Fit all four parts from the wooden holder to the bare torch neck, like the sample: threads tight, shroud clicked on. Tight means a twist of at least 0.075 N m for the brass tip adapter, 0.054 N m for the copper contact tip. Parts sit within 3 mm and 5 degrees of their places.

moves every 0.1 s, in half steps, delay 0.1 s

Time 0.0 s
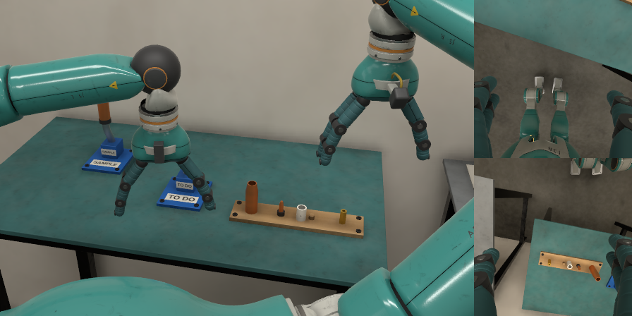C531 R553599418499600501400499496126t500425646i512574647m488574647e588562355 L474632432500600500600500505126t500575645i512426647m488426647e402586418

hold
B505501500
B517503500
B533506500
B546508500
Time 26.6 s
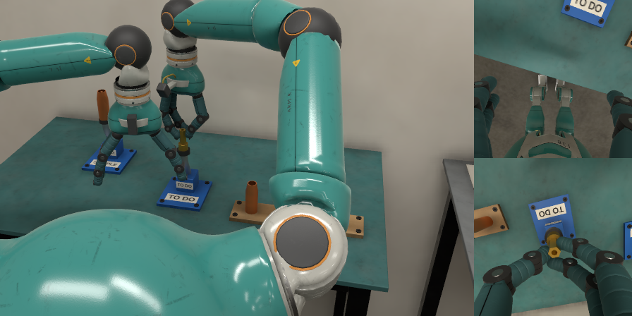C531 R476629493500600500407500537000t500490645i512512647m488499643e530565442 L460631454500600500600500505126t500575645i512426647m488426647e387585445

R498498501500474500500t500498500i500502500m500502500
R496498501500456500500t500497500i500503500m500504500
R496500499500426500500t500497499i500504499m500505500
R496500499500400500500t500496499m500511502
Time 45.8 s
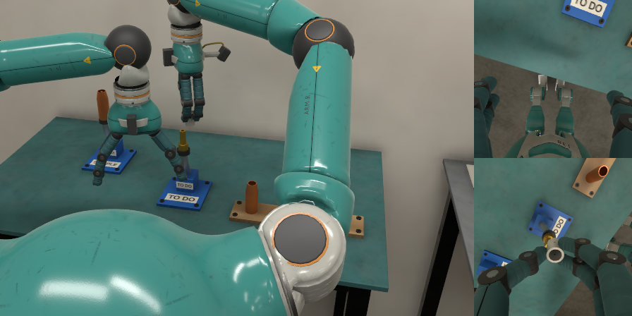C531 R477617492500600499530499405010t500486645i512514646m488512646e534569444 L460631454500600500600500505126t500575645i512426647m488426647e387585445

hold
R496502501
hold
hold
R502502500
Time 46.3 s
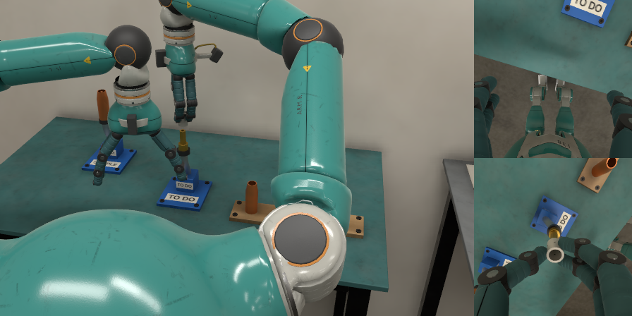C531 R475618492500600500530500405010t500486645i512514646m488512646e532570444 L460631454500600500600500505126t500575645i512426647m488426647e387585445

R502506500498500500500
R500510500
R500512500496500499500
R498510500
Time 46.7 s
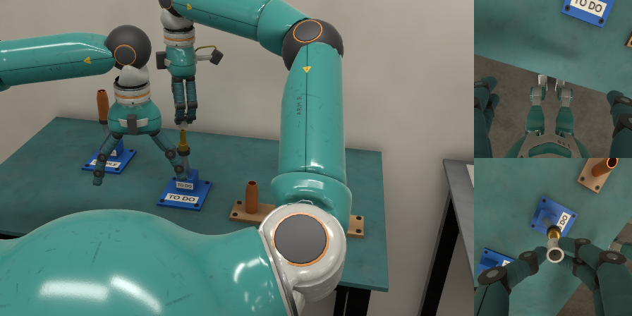C531 R476620492500600498530498405010t500486645i512514646m488512646e532571445 L460631454500600500600500505126t500575645i512426647m488426647e387585445

R498508500
R497508497
R497508497
R498506500
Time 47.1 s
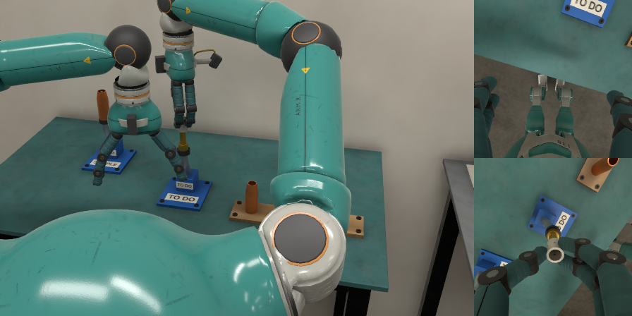C531 R475621492500600498530498405010t500486645i512514646m488512646e532571445 L460631454500600500600500505126t500575645i512426647m488426647e387585445

R500506500
R500508500
R500510500
R500510500
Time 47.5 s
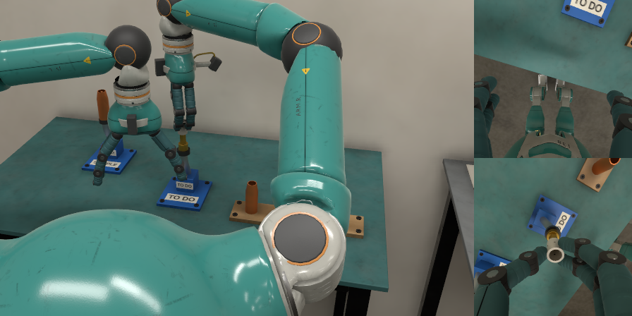C531 R475623492500600498530498405010t500486645i512514646m488512646e532572446 L460631454500600500600500505126t500575645i512426647m488426647e387585445

R500510500
R500510500
R500510500
R500510500
